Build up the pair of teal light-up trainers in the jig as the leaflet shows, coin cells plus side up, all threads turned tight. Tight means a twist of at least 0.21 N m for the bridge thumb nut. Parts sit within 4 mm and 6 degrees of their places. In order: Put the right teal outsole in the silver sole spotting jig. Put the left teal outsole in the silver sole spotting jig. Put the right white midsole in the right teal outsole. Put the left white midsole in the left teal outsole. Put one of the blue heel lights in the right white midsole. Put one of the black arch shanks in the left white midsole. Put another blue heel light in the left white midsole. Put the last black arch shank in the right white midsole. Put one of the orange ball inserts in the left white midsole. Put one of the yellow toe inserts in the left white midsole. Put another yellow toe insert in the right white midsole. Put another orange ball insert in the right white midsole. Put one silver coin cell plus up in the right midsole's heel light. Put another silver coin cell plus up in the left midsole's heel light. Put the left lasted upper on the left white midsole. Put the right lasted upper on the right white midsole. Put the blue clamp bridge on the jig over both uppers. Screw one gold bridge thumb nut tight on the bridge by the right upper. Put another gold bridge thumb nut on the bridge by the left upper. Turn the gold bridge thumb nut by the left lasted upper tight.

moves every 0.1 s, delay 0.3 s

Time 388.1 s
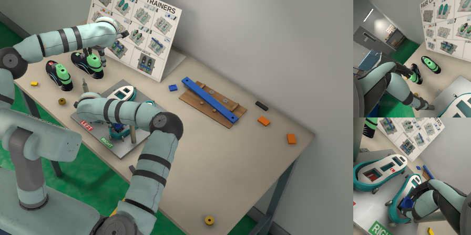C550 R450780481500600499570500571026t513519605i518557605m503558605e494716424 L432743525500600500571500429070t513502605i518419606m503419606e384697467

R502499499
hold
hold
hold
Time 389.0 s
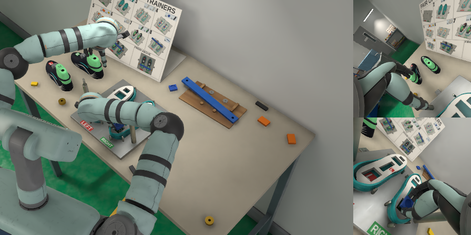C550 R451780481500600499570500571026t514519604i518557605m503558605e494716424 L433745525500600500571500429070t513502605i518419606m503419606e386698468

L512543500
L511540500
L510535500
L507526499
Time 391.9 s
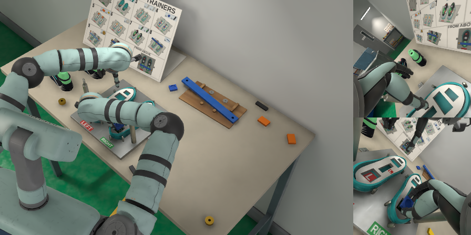C550 R451780481500600499570500571026t513519605i518557605m503558605e494716424 L441761523500600500571500429070t513502605i518419606m503419606e392705469

L500478498
L499489498
hold
L499498499
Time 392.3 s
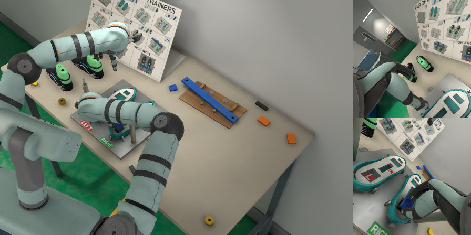C550 R451780481500600499570500571026t513519605i518557605m503558605e494716424 L441744523500600500571499429070t513502605i518419606m503419606e394700466

hold
hold
R499502498500499500500
R499506498500498501500t499512497i499493498m501495498
R500506499
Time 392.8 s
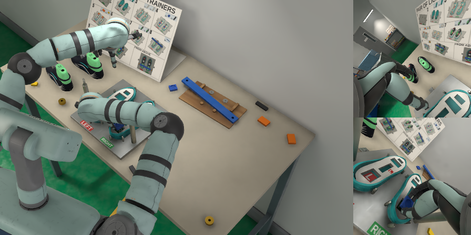C550 R451780481500600499570500571026t513519605i518557605m503558605e494716424 L441743523500600500571500429070t513502605i518419606m503419606e394700466

R500505499
hold
hold
hold
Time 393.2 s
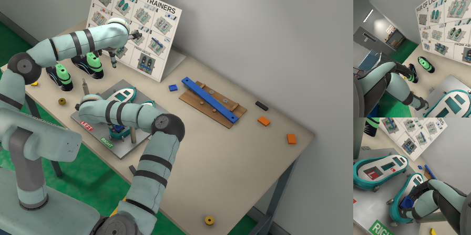C550 R451783481499600499569501573026t512519605i517557605m504557605e495718424 L441743523500600500571500429070t513502605i518419606m503419606e394700466

Rt501506499i500497499m500498499
Rt501500500i500500501m500499500
Rt500499500i500501500m500501500
Rt500498500i500501500m500502500
Rt499498500i500502500m500503500
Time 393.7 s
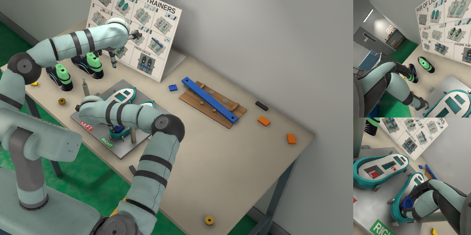C550 R451783481499600499569501573027t512518605i517557605m504558605e495718424 L441743523500600500571500429070t513502605i518419606m503419606e394700466

R500497499t500498500i500503500m500503500
R500491499t500497500i500505500m500505500
R500483499t500498500
R500474499i500503500m499503500
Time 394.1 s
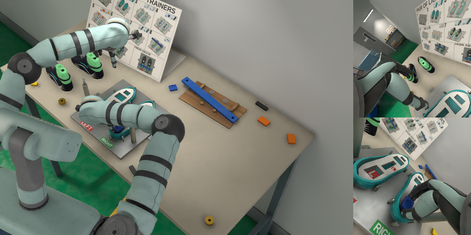C550 R451783481499600499569501573032t512516605i517559605m504560605e495718424 L441743523500600500571500429070t513502605i518419606m503419606e394700466

R500469499
R499474498
R500482498
R500490499
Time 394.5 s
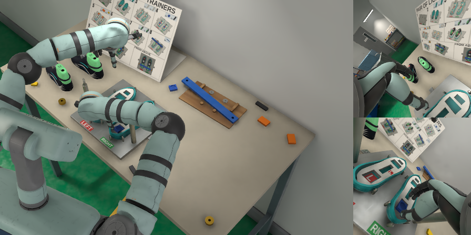C550 R451775481499600499569501573038t512514605i517564605m504564605e495712422 L441743523500600500571500429070t513502605i518419606m503419606e394700466

hold
hold
hold
Ri500502500m500499500
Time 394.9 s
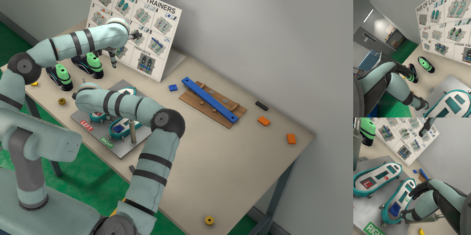C550 R451769481499600499569501572038t512514605i518564605m503565605e495709421 L441743523500600500571500429070t513502605i518419606m503419606e394700466

Rt500495501i499508501m500492497
Rt500486501i497516501m501479483
Rt501479499i496521499m501473466
Rt501481498i497517498m501482466
Rm501492477
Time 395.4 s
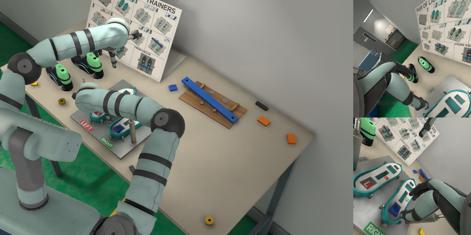C550 R450769481499600499569501573043t512509606i517572606m504555601e495709421 L441743523500600500571500429070t513502605i518419606m503419606e394700466

Ri499503499
Ri499502499m501499495
Rm500500496
hold
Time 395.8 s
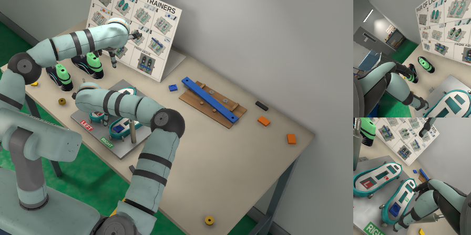C550 R450769481499600499569501573059t513490604i514587605m505537567e495709421 L441743523500600500571500429070t513502605i518419606m503419606e394700466

hold
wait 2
R500488498500499500500t500508501i500495500 Lt500496500i500503500m500504500
R501476496500497500500t500509501 Lt500490500i500508500m500510500
R504465488500491500500i500496500 Lt500488500i500510500m500511500
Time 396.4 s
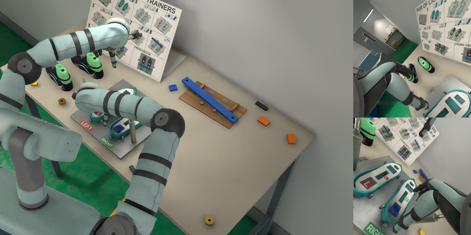C550 R450769481499600499569501573059t513490603i513586605m505537563e495709421 L441743523500600500571500429070t513502605i518419606m503419606e394700466

R507460479500483500500t500504500i500500499 Lt500489500i500510500m500512500
R510469471500475500500i500502499e542501477 Lt500489500i500510500m500512500
R513482465500469500500i500503498 Lt500491500i500510500m500506500
R514488463500467500500i500503498 Lt500497500i500505500m500505500
